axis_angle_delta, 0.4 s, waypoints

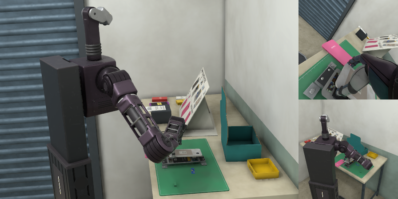R 334 -131 846, 1 0 -100, 45 89 0, 66, tips 13 0 105, 20 79 105, 5 79 105, -8 36 47, -18 35 42. Base. Camera -600 -1615 1681, 46 83 -31, 86 -50 -5

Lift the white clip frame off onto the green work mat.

position: 5.9 5.1 -0.4; rotation: -0.51 -0.86 -0.03 0.8; gripper: 5.1; thumb: 0.1 2.6 -0.1; index: -0.1 -1.3 0.1; middle: 0.0 -1.3 -0.1; ring: 0.0 0.0 0.0; little: 0.0 0.0 0.0
base: 0.0 0.0 0.0
